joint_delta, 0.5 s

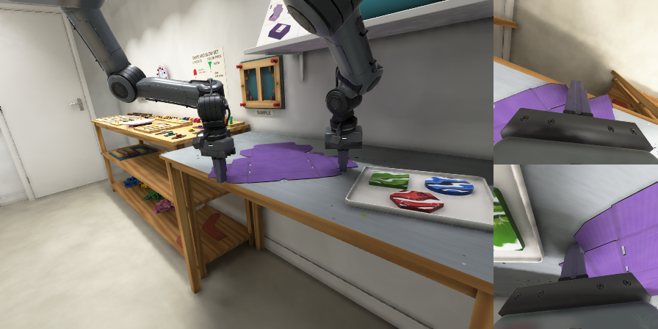R joints 38 28 -55 56 -48 -31 57, 562 -238 815, 23 12 -97, -49 87 -1, 0. L joints 18 11 -60 83 -71 -67 142, 284 0 812, 0 -1 -100, -24 97 -1, 0. Torso joints 664. Base. Camera -108 -612 1083, 60 74 -31, 76 -65 -9

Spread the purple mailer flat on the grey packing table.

R471513493588319406668501 L482599518572498537487501 B500500500
